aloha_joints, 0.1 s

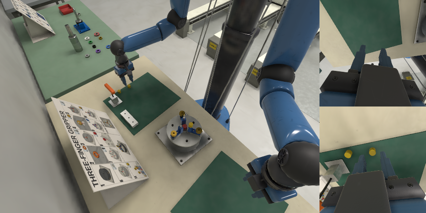R joints 18 0 87 0 -87 75, 414 -325 57, 0 1 -100, -100 5 0, 36. L joints 27 19 93 0 -111 -56, 490 426 223, 0 0 -100, -48 -88 0, 35. Torso joints 834. Base. Camera 730 320 763, -37 -44 -82, -72 69 -5
[0.476, 0.325, 1.616, 0.003, -1.941, -0.978, 0.37, 0.318, -0.001, 1.515, 0.005, -1.516, 1.302, 0.38, 0.834, 0.000, 0.000, 0.000]

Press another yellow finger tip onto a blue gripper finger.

[0.476, 0.325, 1.616, 0.002, -1.940, -0.979, 0.37, 0.318, 0.007, 1.472, -0.001, -1.478, 1.303, 0.38, 0.834, 0.000, 0.000, 0.000]
